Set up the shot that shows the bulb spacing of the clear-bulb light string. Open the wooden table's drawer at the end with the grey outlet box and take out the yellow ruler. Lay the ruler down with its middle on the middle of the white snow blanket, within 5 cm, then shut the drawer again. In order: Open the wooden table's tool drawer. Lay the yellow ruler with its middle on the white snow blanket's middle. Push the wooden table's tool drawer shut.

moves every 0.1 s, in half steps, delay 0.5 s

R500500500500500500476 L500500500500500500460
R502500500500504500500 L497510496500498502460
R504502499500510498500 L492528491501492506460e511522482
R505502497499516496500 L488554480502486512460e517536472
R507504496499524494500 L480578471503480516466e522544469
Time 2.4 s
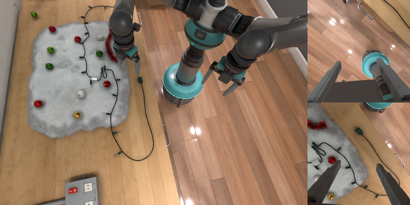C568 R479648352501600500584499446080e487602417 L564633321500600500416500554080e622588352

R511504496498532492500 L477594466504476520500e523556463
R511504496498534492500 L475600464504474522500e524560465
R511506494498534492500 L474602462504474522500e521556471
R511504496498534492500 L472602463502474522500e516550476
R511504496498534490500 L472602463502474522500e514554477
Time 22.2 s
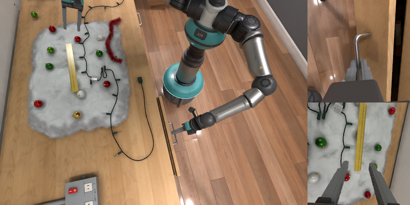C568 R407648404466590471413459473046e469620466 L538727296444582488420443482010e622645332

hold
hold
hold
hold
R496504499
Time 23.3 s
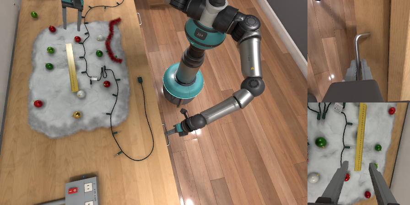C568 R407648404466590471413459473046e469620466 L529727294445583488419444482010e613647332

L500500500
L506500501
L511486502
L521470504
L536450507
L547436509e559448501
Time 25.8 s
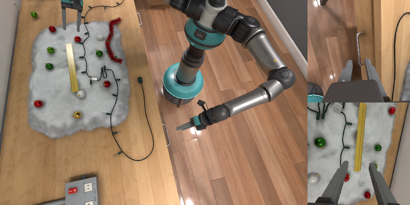C568 R407648403467590471413459473046e469620466 L544704297444582488420442483028e634633334

done
